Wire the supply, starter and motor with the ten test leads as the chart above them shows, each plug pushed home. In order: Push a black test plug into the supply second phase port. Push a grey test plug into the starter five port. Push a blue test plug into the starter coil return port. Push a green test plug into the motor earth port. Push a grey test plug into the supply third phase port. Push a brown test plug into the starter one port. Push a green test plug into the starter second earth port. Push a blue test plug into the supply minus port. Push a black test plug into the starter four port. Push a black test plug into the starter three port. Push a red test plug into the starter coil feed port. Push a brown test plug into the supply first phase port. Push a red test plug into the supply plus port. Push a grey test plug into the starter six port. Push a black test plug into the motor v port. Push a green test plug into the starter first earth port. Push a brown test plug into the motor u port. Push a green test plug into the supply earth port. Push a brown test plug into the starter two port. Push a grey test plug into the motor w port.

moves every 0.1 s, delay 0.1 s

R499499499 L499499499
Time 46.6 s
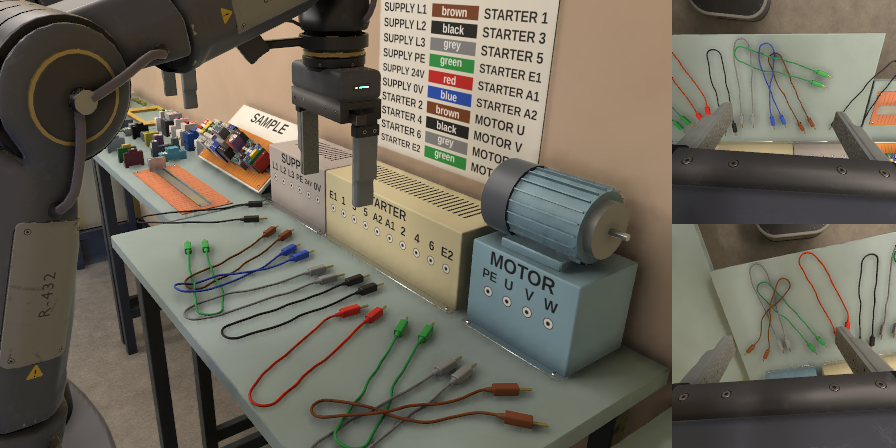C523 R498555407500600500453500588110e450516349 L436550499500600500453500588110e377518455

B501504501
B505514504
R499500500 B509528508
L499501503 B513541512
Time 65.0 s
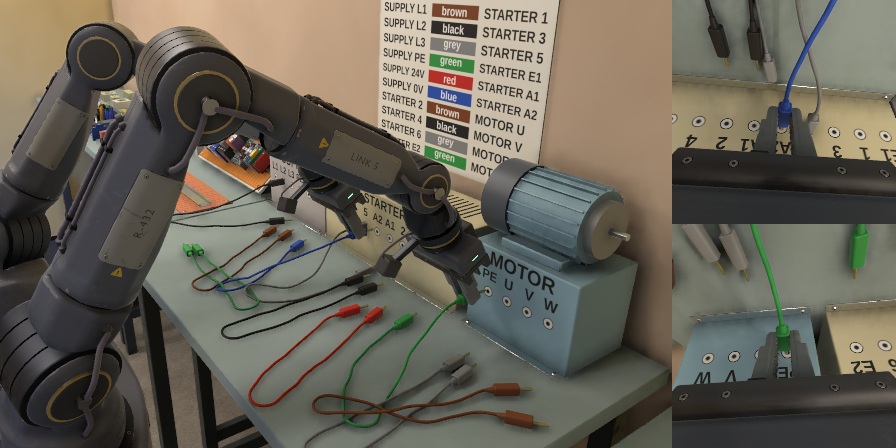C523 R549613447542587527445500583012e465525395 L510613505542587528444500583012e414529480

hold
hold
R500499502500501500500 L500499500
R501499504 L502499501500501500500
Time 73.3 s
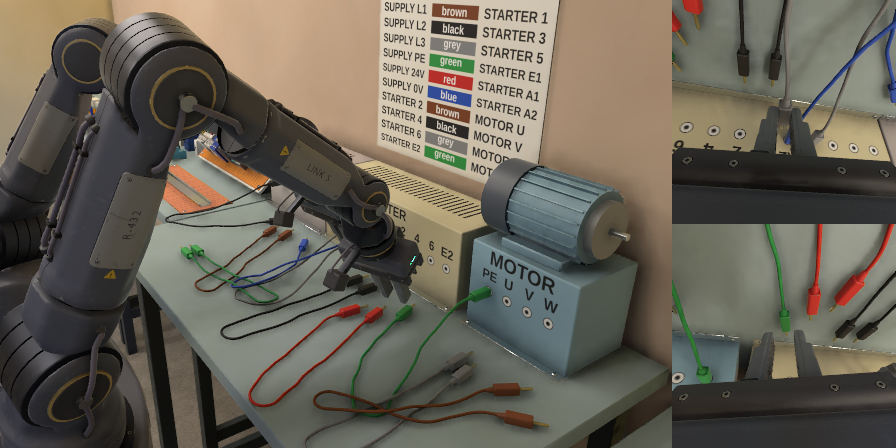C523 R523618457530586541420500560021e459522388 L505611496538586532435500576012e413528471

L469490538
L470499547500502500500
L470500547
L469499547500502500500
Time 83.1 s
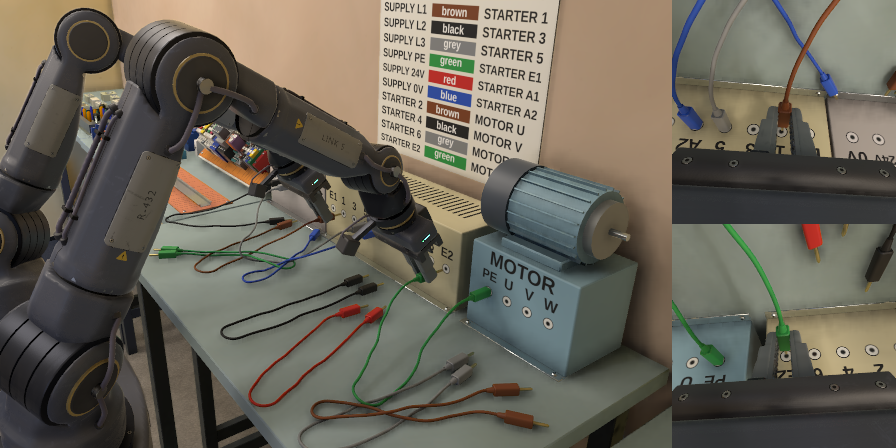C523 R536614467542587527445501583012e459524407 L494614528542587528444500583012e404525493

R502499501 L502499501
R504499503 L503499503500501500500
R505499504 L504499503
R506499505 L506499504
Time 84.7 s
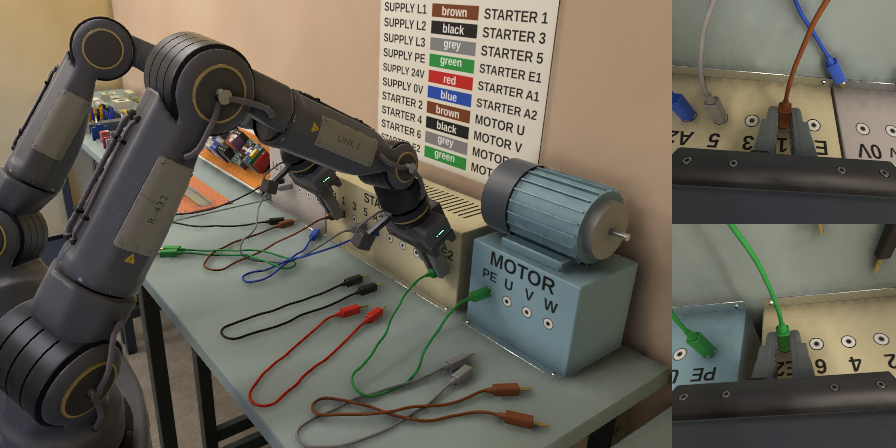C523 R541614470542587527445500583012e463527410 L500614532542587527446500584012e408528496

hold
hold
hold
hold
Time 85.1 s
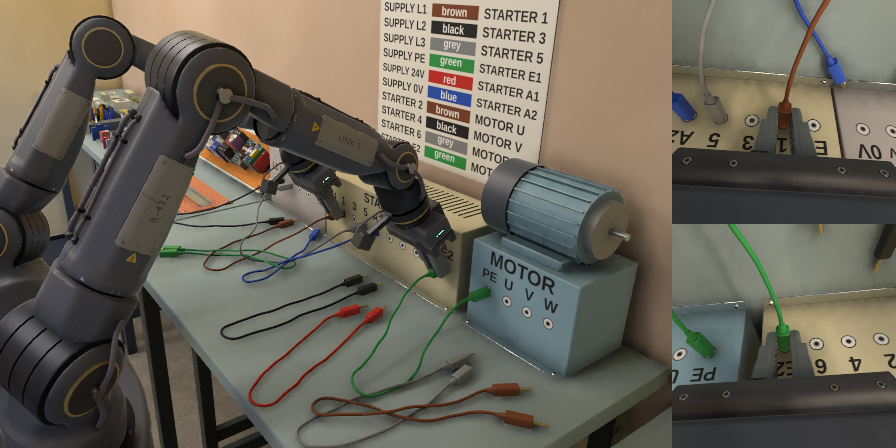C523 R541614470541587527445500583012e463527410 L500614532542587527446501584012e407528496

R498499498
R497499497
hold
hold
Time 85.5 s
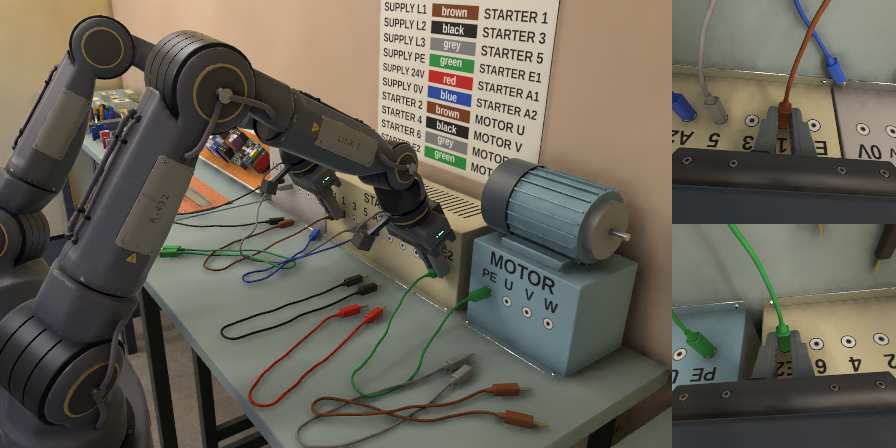C523 R541614470542587528445500583012e463527410 L500614532542587527446501584012e407528496

hold
R499499499500500500500
hold
hold
hold
R499499499
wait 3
R499499500500500500510 L497499499500500501510
R499499500500500500509 L497499499500500501509
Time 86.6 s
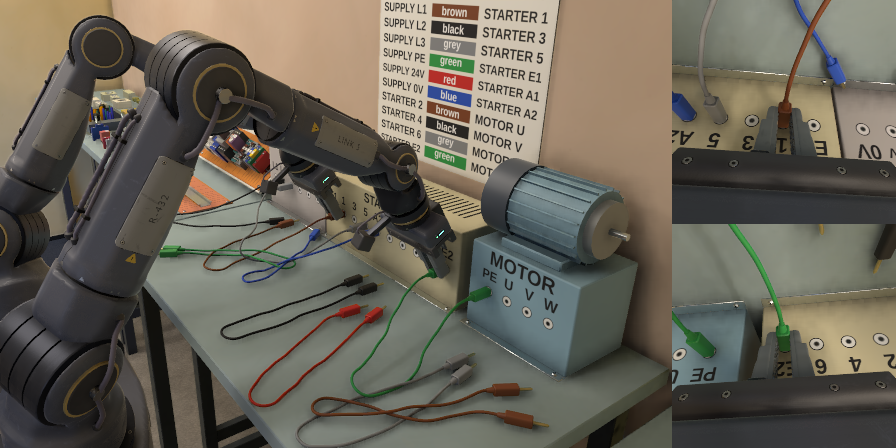C523 R541614470542587528445500583012e463527410 L500614532542587527446501584012e407528496

hold
hold
hold
hold
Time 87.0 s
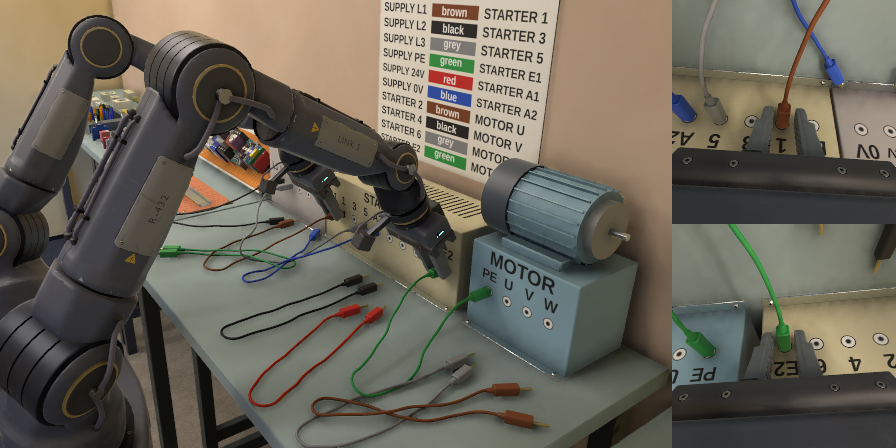C523 R541614470542587528445500583022e463527410 L499614532542587527446500584022e407528496

R498498499 L499498499
R494492496500501500500 L496491497
R489484493 L491485495500499499500
R480477494500500500500 L482485495501495498500
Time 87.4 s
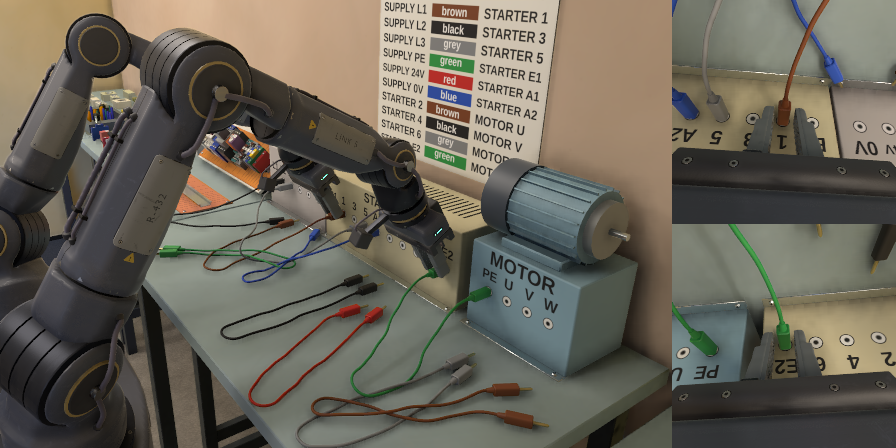C523 R540612469542587527445500584021e462526409 L498612531542587527445500584021e406527495

R471476497 L476490496502489497500
R461481503499499501500 L475499499504482496500
R456487508498499502500 L477507502506476495500
R455491510498499502500 L480511503506476495500
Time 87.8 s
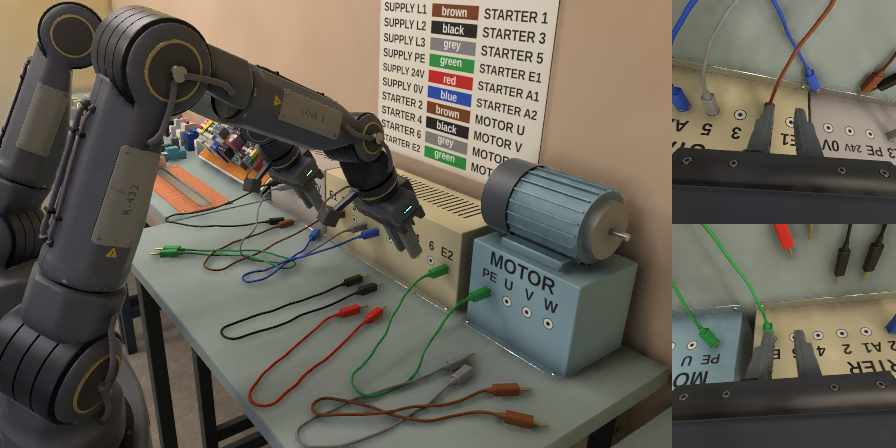C523 R526604469541587527444500583021e453520403 L489610530539584538430500571021e401522488

R454491510499499502500 L482510503506478495500
R457492510499499502500 L486507503505483497500
R462493508 L492503501503489498500
R472495506499500501500 L496502501501495499500
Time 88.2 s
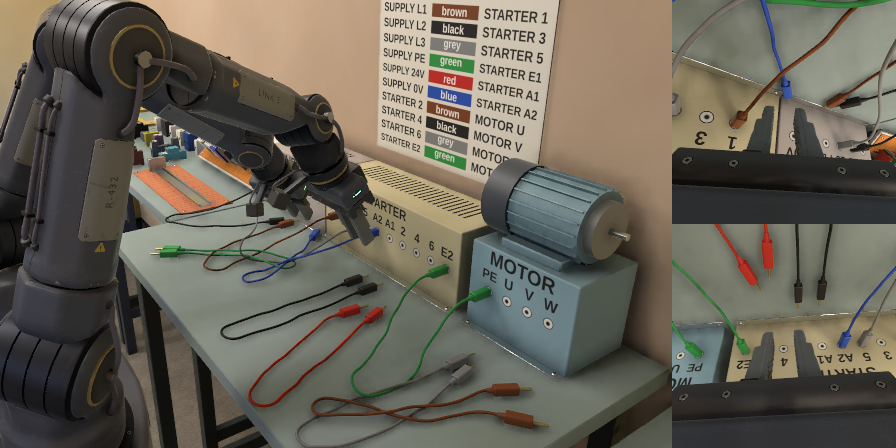C523 R508600474538589526443500582021e444517401 L483613531531578555413500549021e406523471

R481496504
R491498502
L499499500
hold
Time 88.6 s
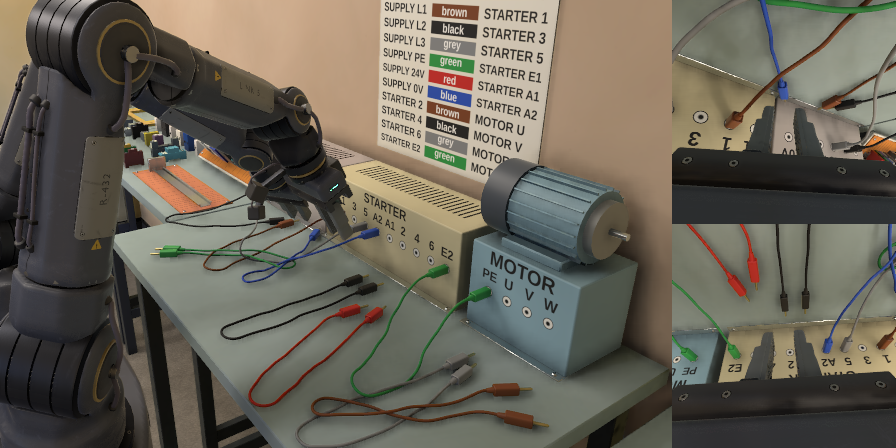C523 R502599476538589525443500582021e441516400 L482614532530577556411501546021e407524469

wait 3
R500499500 L499500499
R500499501
hold
L499499499
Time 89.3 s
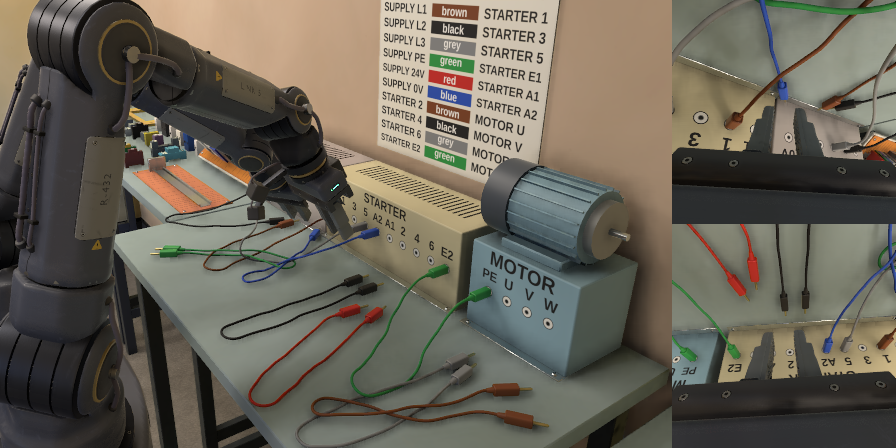C523 R502599476537589525443500582021e441516400 L482614532530577556411501546021e407524469

hold
L499499500500500500504
R501499497 L502502503500498500500
R504499493 L506507507500495500500
R506500490 L509515512500495500500
R505500490 L509521517
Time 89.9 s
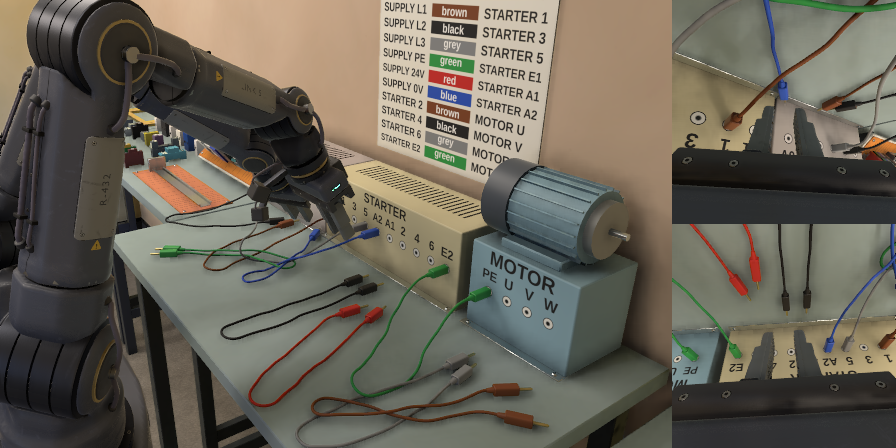C523 R503599475537589526443500582021e441516399 L483616533528577557410500543025e410526469

R503499492 L507522517
R501499496501500499500 L504518513
L502510507
L500505502
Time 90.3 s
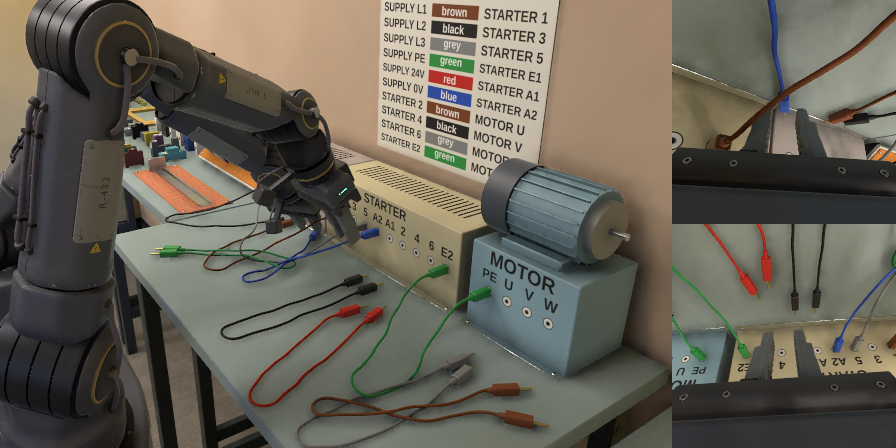C523 R505599472538589526443500582021e442516397 L487624540526578557409500541025e419532472

L499502499
L499501499
L500502501
L501504504
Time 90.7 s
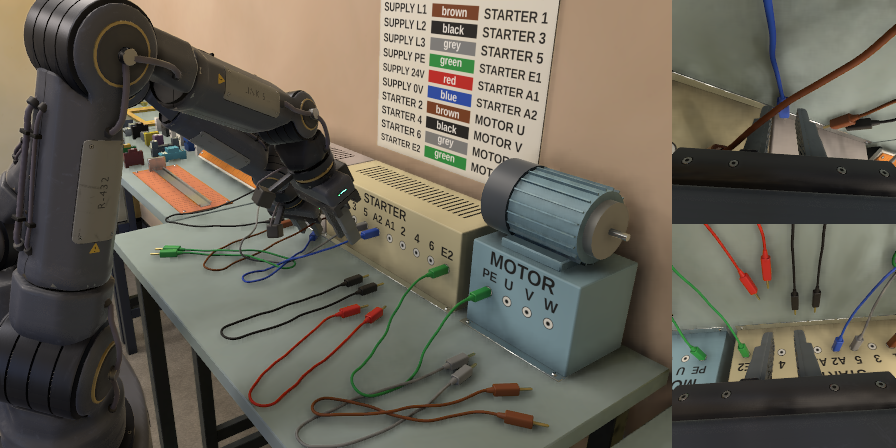C523 R505599472538589526443500582021e441516397 L487626540527577557409500542025e420532472

L501506505
R499499500 L501506505
L501504503
hold
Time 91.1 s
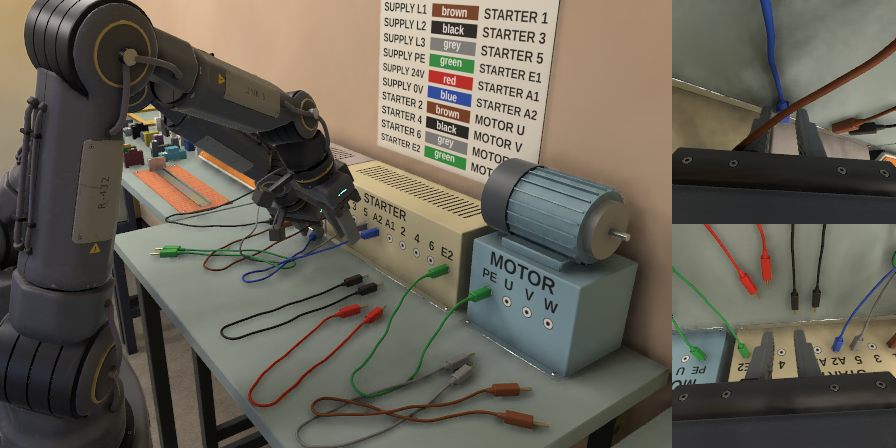C523 R505599472538589526443500582021e441516397 L488629542526577557409500541025e422534473

hold
L499499500500500500475
hold
hold
hold
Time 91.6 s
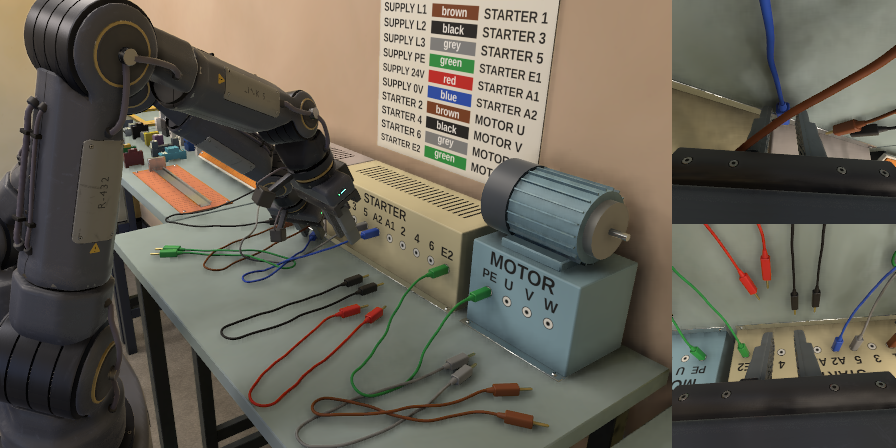C523 R505599472538589526443500582021e441516397 L488629543526578557409500541024e422535474

hold
hold
L499497498
L497490492500502500500
L493481486500505500500
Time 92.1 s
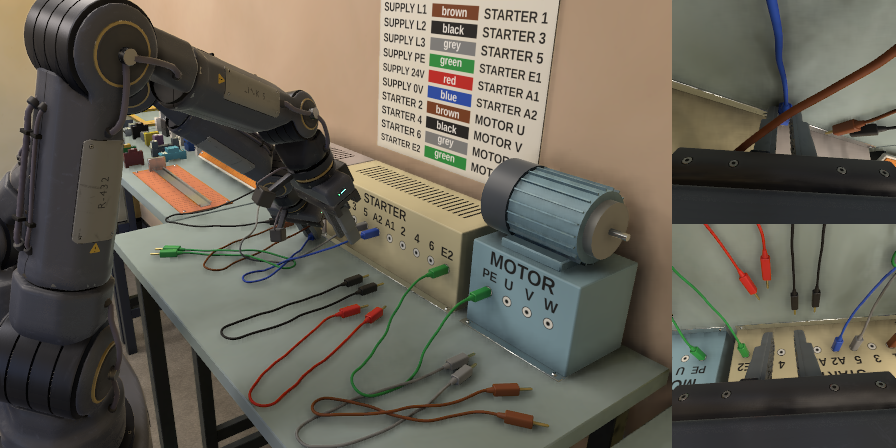C523 R505599472538589526443500582021e441516397 L488629543526578557409500541012e422535473

L489470478500510500500
L486462474500515500500
L483457478500518500500
L483462492500519500500
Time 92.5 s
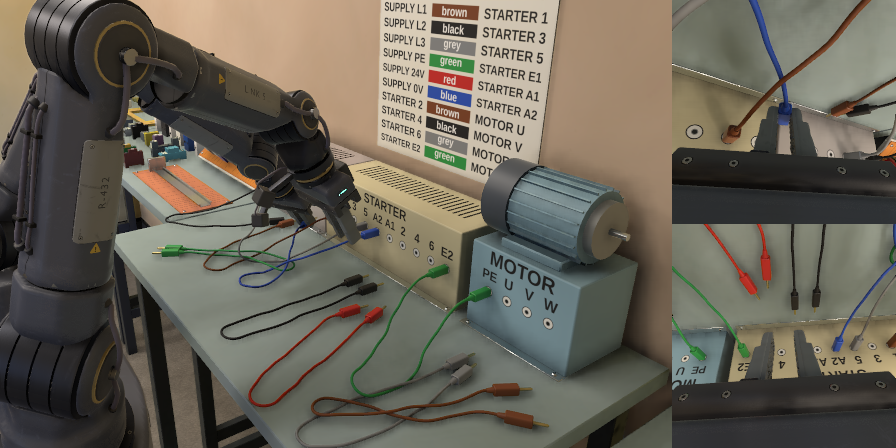C523 R505599472538589526443500582021e441516397 L484617534535577553416500554012e409525472

L486475518500520500500
L490492540500518500500
L497505541500516500500
L504512529500513500500
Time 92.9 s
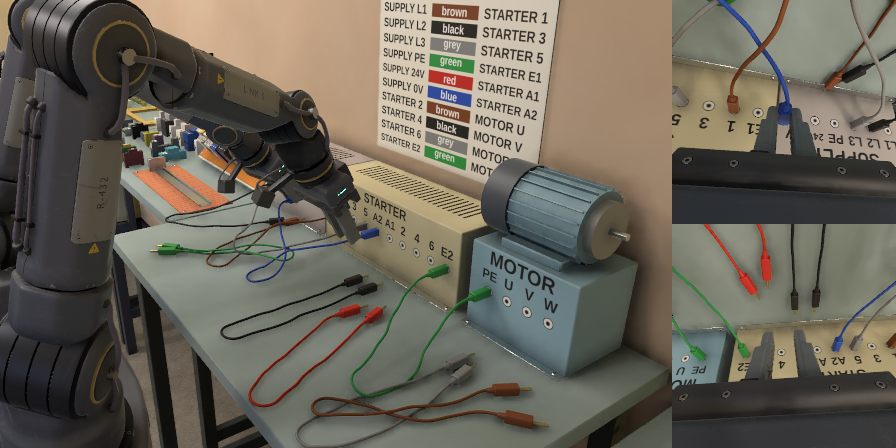C523 R505599472538589526443500582021e442516397 L479607540548578541434500576012e390518489

L506515516500508500500
L505515507
L502509501
hold
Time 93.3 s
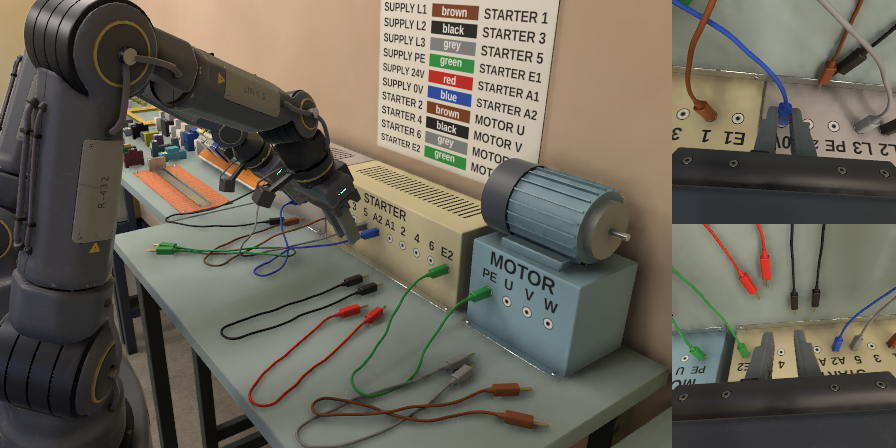C523 R505599472538589526443500582021e442516397 L481613548553578534445501583012e391522501

hold
R497506507 L500500499500501500500
R494514515 L502500500500502500500
R490522524500499499500 L504500502
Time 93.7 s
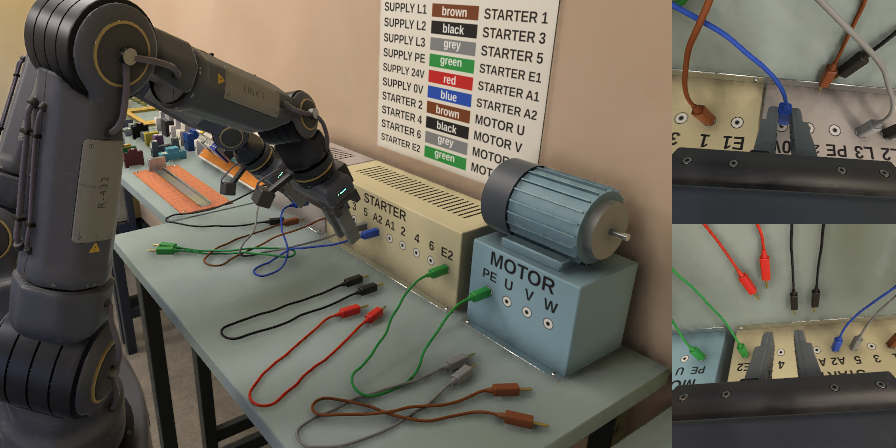C523 R504600473538589526443500582021e442516398 L481614548553578534445500584012e392523501

R488525528 L505499503
R490521524501500499500 L506499504501500499500
R493514517 L508499505
R496507508 L510499506
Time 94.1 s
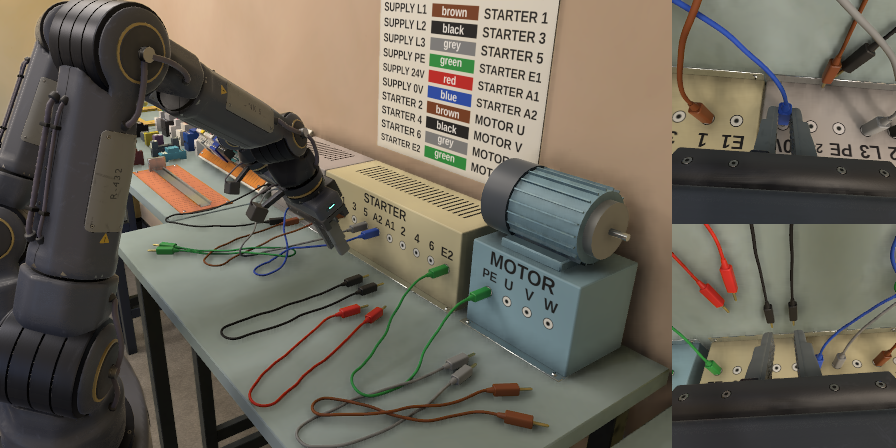C523 R500610484539588527443501582021e441518411 L483614550554577534446501584012e393524503

L513499508
L513499508501501498500
L514500509
hold
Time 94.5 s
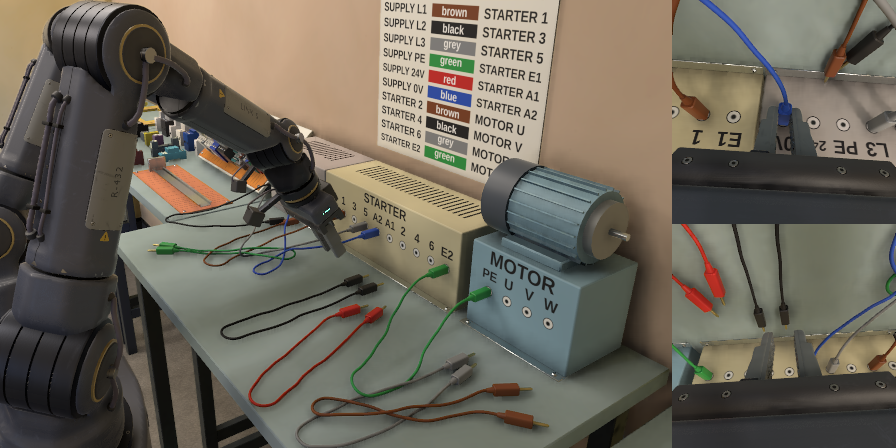C523 R499612486539588527443500582021e441519414 L486614552553578533446500584012e395526505

R501501501
L506500504502500498500
L502499501501500499500
L500499499
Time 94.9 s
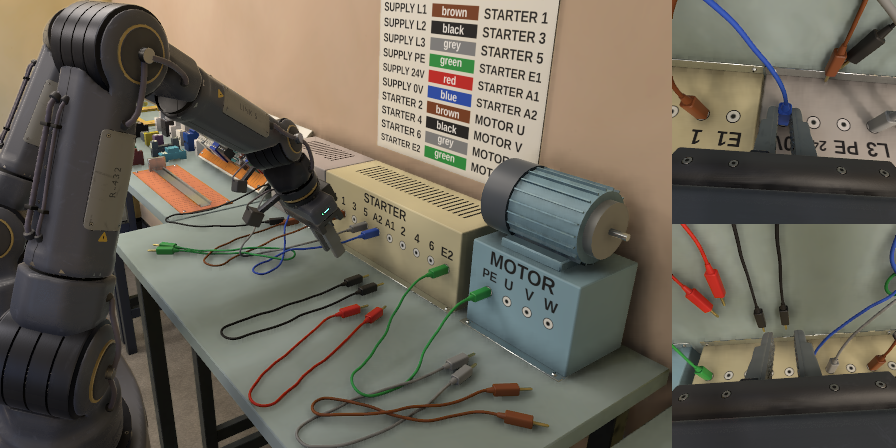C523 R499612486539588527443500582021e441519414 L486614552553578534446500584012e396526505

L499499498500500500500
L499499498
hold
hold
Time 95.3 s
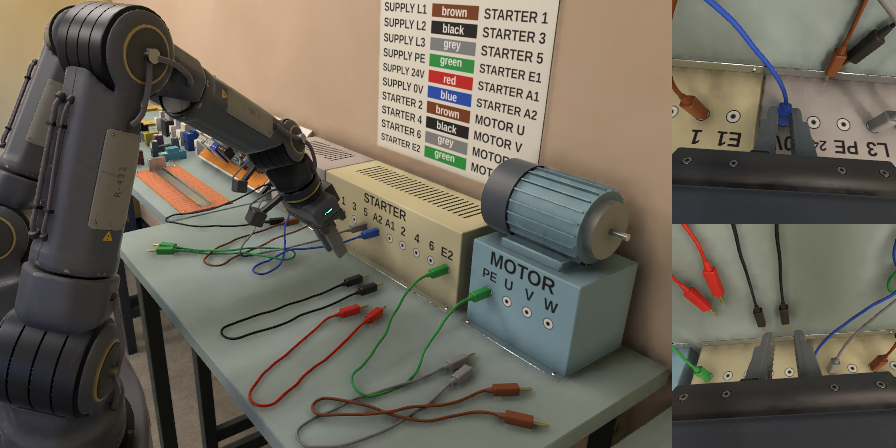C523 R500612486539588527443500582021e441519414 L486614552553578534446500584012e395525504

hold
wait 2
R499499498
hold
hold
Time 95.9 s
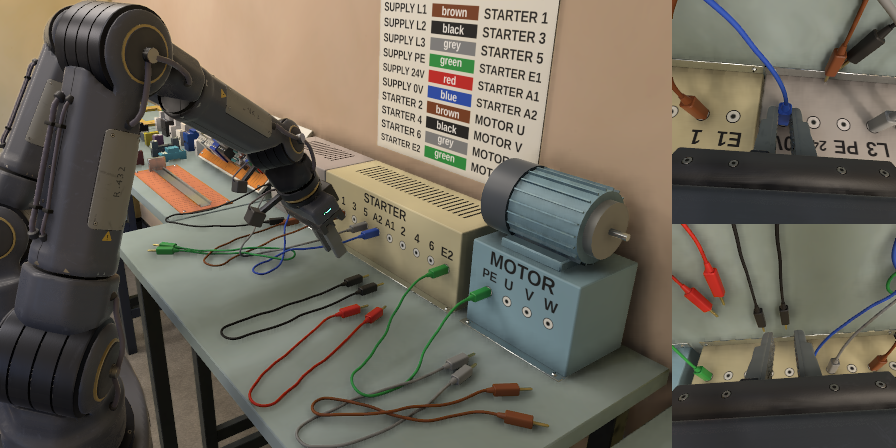C523 R499612486539588527443500582021e441519413 L486614552553578534446500584012e395525504

hold
R503507501501500499500 L498499498500501500510
R507516504 L498499498500501500509
R510524507501499498500
R512528509
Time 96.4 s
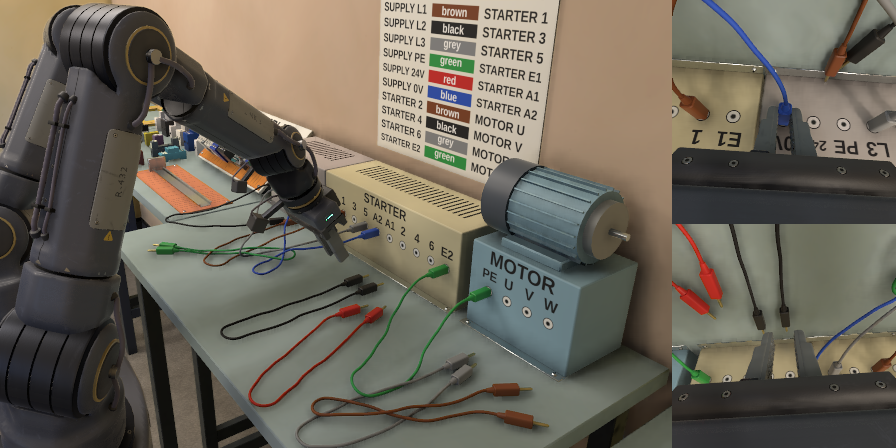C523 R501615487540588528443500582021e442520416 L486614552553578534446500584018e395525505

R512527508501500499500
R510522506 L499499499
R507516504 L495493496
R504510503500500500479 L489487494
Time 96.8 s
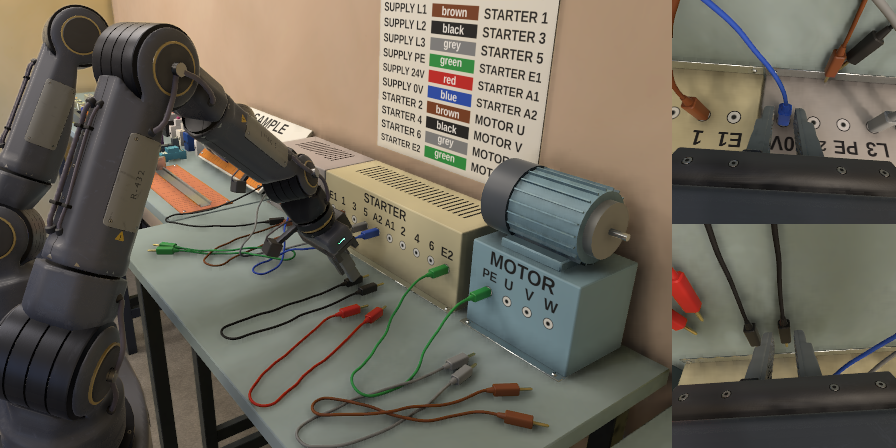C523 R506627491541587529442500582021e446525425 L486614552553578533447500585021e394525505

R502505502 L479484496500502501500
R500501500 L470486501499505503479
L463494509497511505500
L461503516496516508500
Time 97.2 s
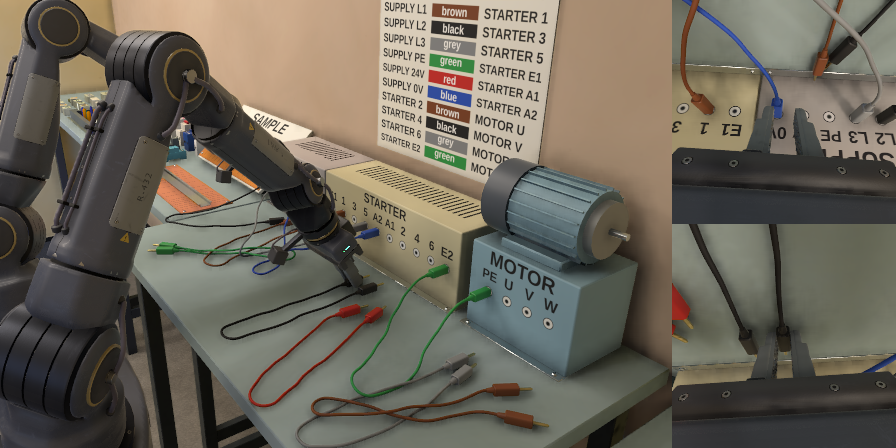C523 R507630492541587529442500582013e447527428 L478608551553579531450500586021e385522505

L462508519496518509500
R500498499 L467507516497517508500
R497492496 L473506512498514506500
R492484493 L482504508499510504500
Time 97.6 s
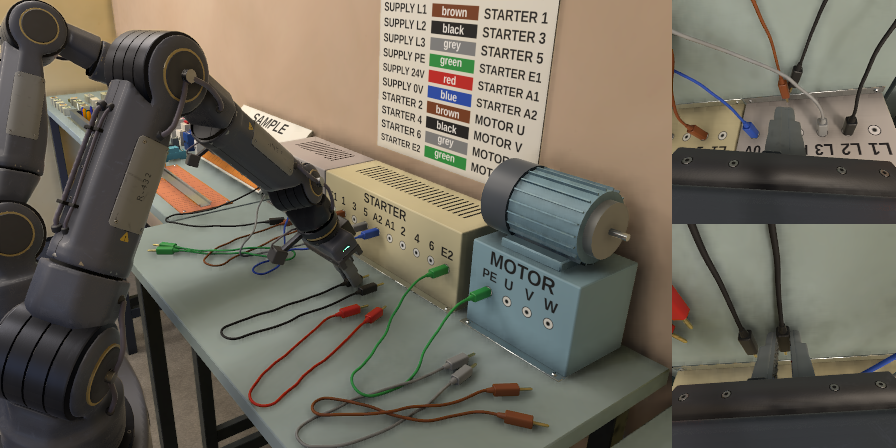C523 R507630492541587529442500582012e447527428 L462611558549586514472500596000e372525515

R487473490 L490501504500505503500
R484465488
R485460484500501500500
R491459483 L500500499500500500500
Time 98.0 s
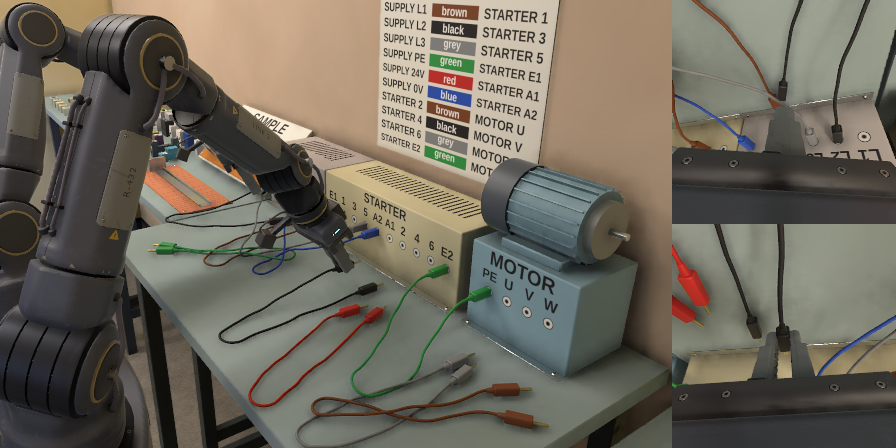C523 R502619488541587529442500582012e442522419 L457612561546588509481500598000e371526517

R511470484500501500500
R535485486500501500500
R547496488
R548501490500501500500 L500499499
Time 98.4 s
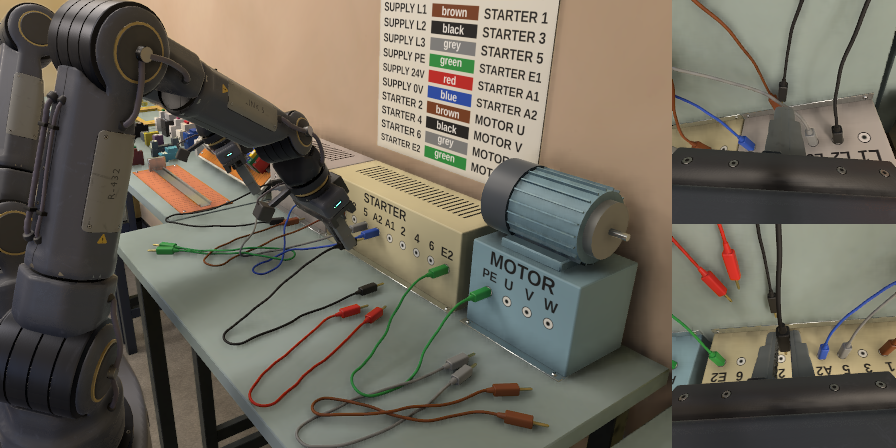C523 R507607482542586528444500583012e443518409 L457612561546588509481500598000e371526517

R537507497
R525513504
R515515506
R508514504
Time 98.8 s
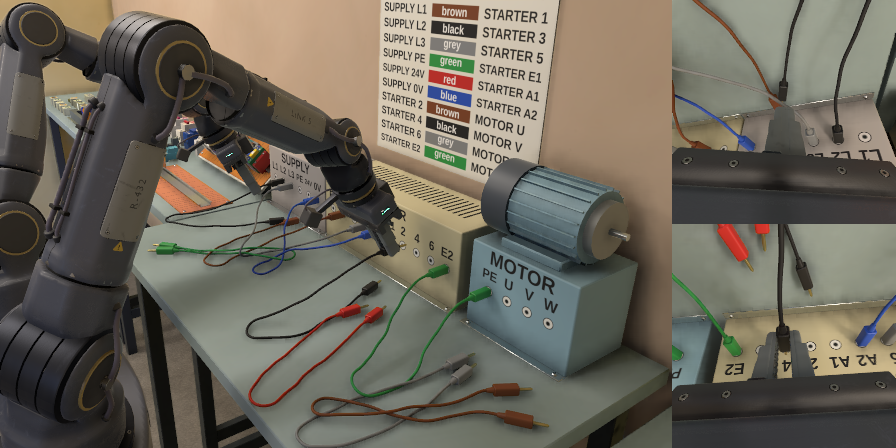C523 R523610481541587528444500583012e453523412 L457612561546588509481500598000e371526517

R502508501
hold
R499500499
hold
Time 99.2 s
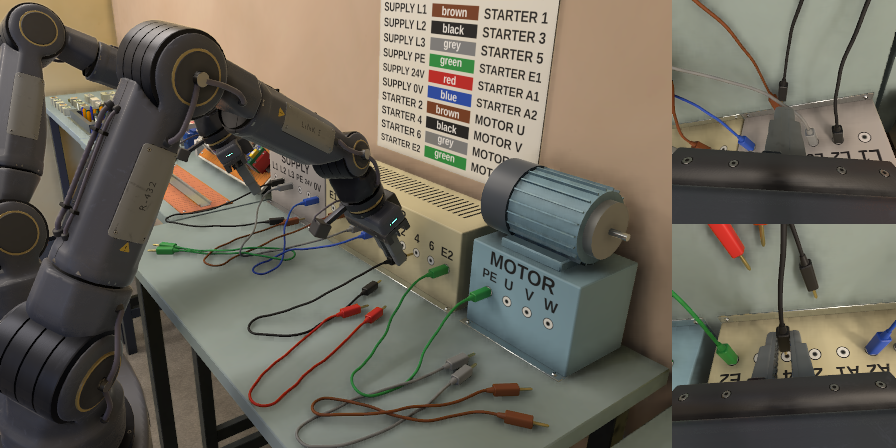C523 R525614482542587528444500583012e455524415 L457612561546588509481500598000e371526517

hold
hold
R502499501
R504499502
R505499503
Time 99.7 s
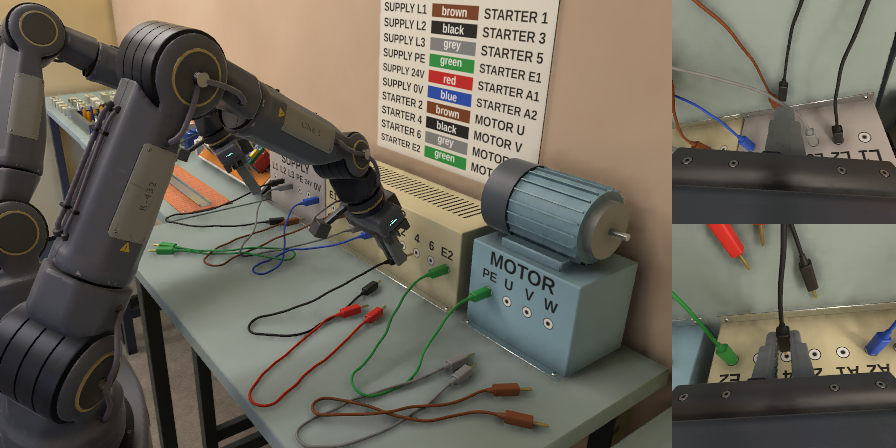C523 R526614482542587528444500583012e455525415 L457612561546588509481500598000e371526517

R505499503
R506499504
R509499505
R511499506501500499500
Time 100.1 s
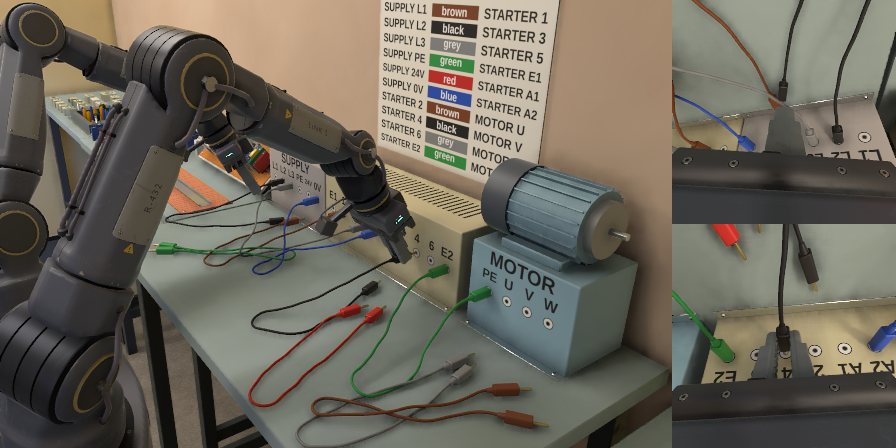C523 R528614484541587527445500583012e457526417 L457612561546588509481500598000e371526517

R513499508501500498500
R514499508502500497500
R516499509
R513499508
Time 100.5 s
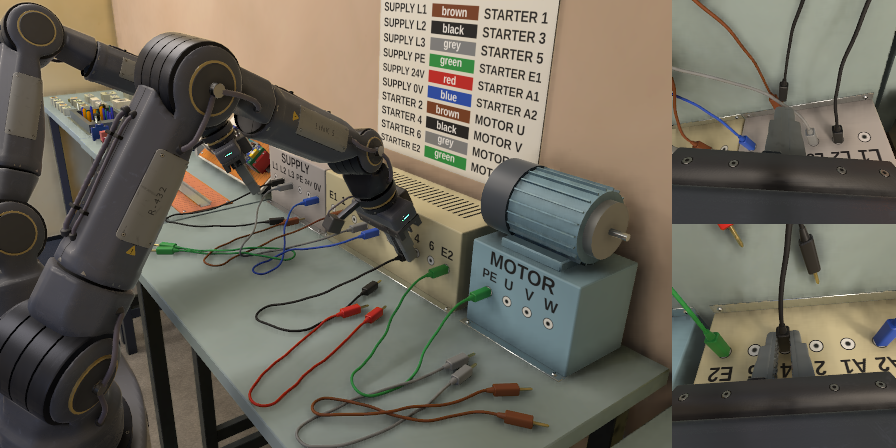C523 R531614486541587527444501583012e459528419 L457612560546588509481500598000e371526517

R512499507
R508499504502500498500
R503499501501500499500
R501499500
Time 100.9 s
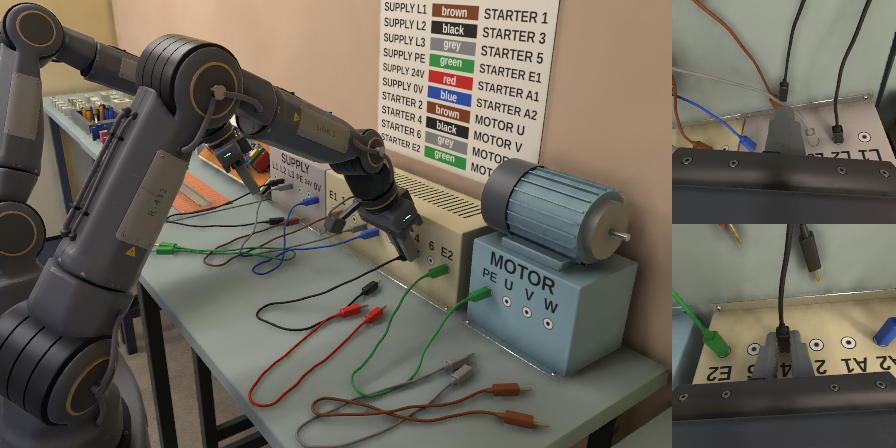C523 R531614486541587527444500583012e459528419 L457612560546588509481500598000e371526517

R500499499
R500499499501500500500
hold
hold
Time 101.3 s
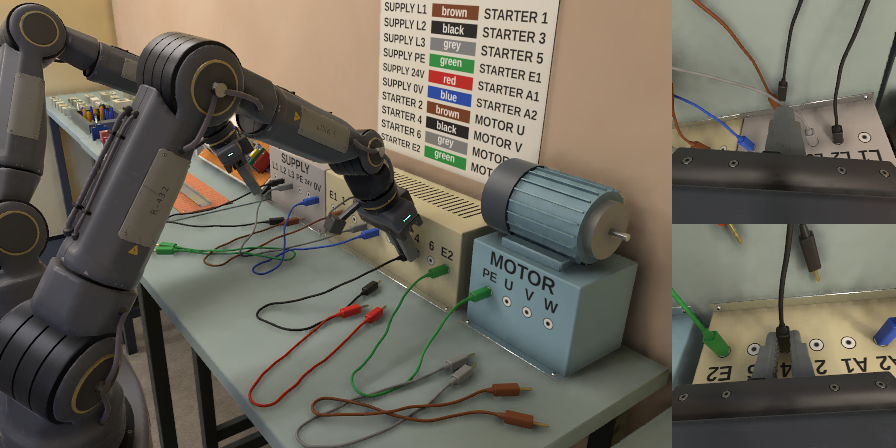C523 R531614486541587527444500583012e459528418 L457612561546588509481500598000e371526517

hold
R500499499500500500510 L507500495500500498500
R500499499500500500509 L515503492501499496500
L520515494
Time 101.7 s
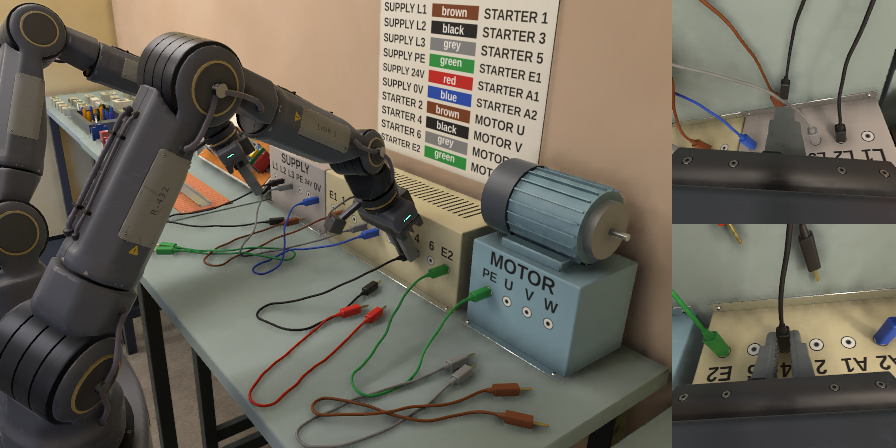C523 R531614486541587528444500583012e459528418 L459612560548587509480500598000e371526517

L520526499
R499499499 L517527502
R498498499 L510519502500500500521
R494490496 L500510502
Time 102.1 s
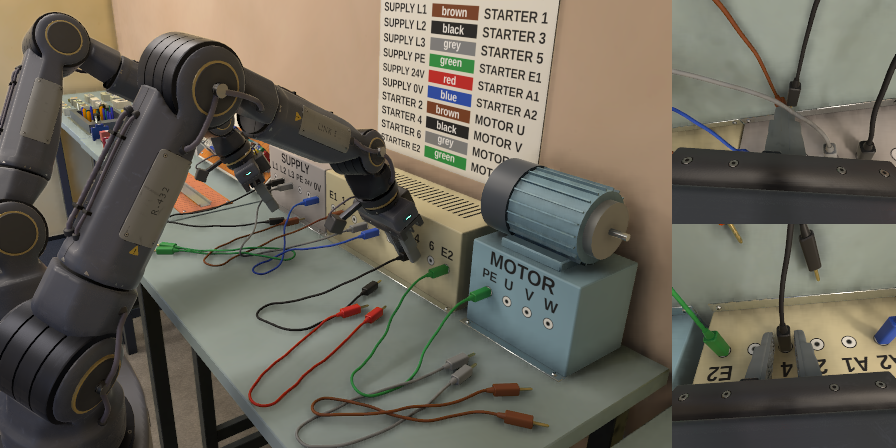C523 R531614486541587528444500583021e459528418 L467622560549587510480500598000e379530521

R489483491 L493507503
R481482479500497500500 L490504503
R475487467500494500500 L491503503
R472497459500490500500 L495502502
